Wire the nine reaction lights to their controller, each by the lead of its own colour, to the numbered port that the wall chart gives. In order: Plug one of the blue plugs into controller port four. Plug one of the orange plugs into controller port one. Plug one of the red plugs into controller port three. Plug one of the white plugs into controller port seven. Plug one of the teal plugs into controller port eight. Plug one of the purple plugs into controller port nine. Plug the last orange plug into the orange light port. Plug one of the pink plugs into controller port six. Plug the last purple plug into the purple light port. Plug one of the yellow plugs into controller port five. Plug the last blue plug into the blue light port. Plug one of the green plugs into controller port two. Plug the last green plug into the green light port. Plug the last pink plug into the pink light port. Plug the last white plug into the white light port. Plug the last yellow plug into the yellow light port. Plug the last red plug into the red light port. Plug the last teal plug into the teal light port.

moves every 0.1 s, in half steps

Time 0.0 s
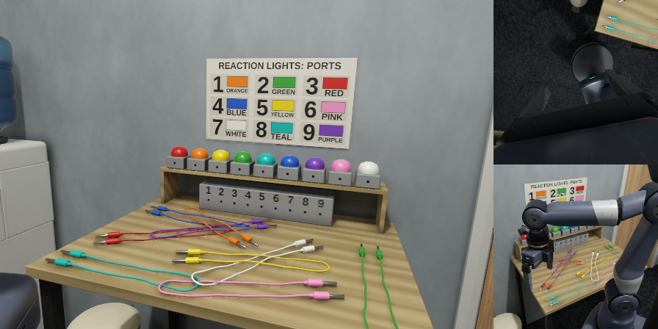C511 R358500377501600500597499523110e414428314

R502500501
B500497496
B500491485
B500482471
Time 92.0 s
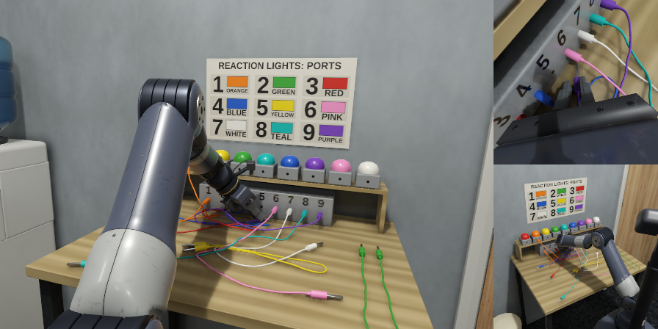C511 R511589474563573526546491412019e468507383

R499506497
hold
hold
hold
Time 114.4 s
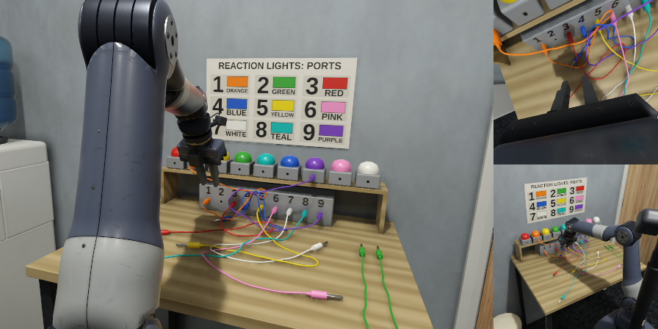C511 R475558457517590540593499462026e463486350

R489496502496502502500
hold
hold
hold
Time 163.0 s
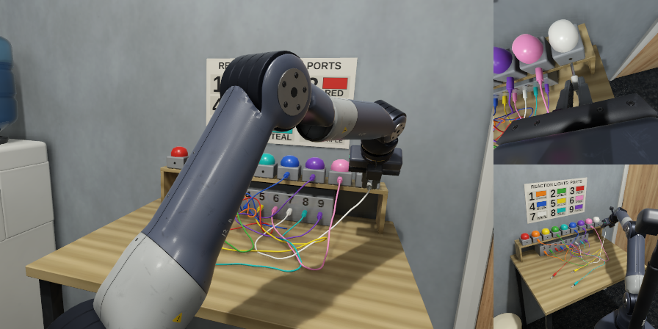C511 R579555449521574564595500470013e504499356

hold
hold
hold
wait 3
R501498506503500499500
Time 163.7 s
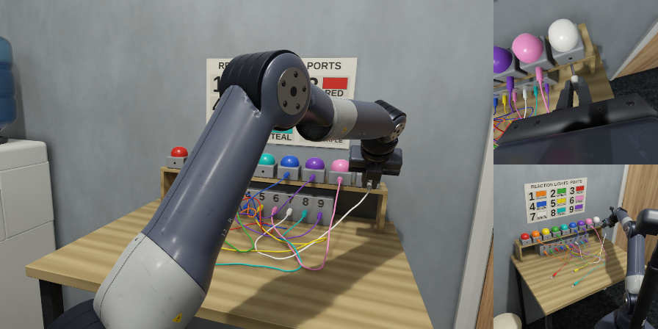C511 R579555449521574564595500470013e504499356

R504498512
R504500515
R504498515
R506496521
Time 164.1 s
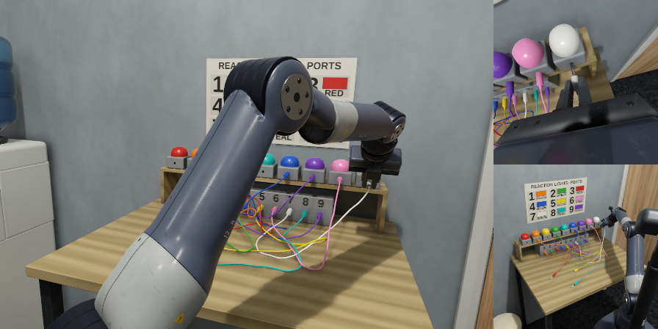C511 R580556452521573565595500470013e505501358

R508498527
R509498530
R508498532503502499500
R507498526
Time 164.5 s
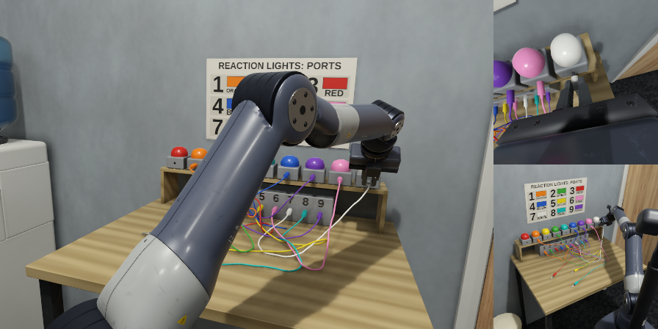C511 R582555457520574564595500469013e508505362

R507498526
R505498518
hold
R501498503
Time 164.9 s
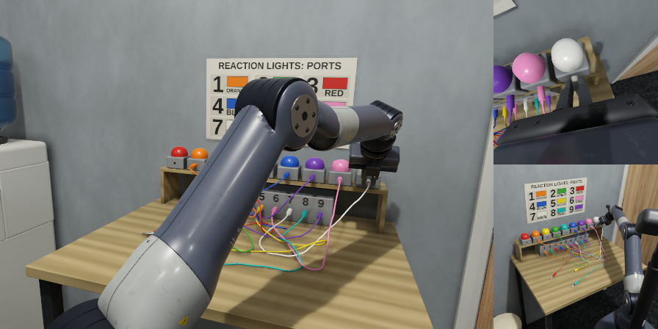C511 R582555459521574564595500469013e509506363

R499498497
R498498496
hold
hold
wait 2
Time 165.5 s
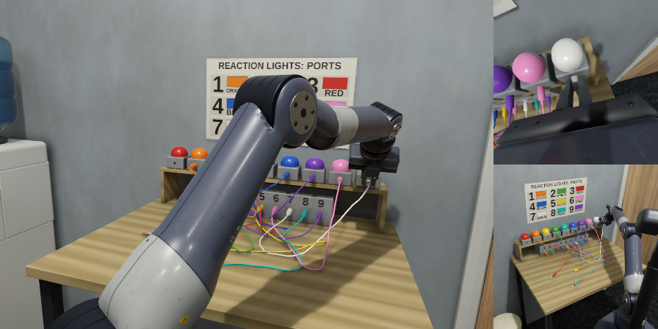C511 R582556459521573565595500469013e508505362

R498498496500500500513
hold
hold
hold
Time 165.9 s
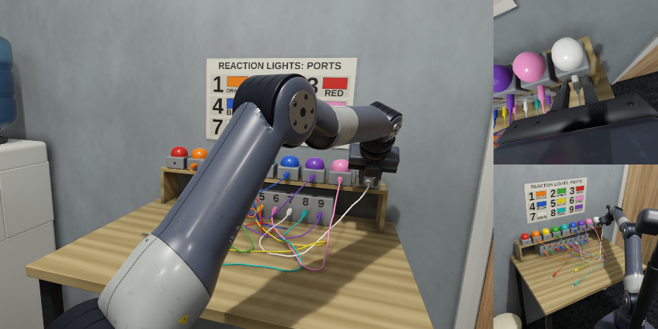C511 R582555459521573565595500469026e508505362

R497492493
R493482486
R476474474500492500500
R451470465500480500500
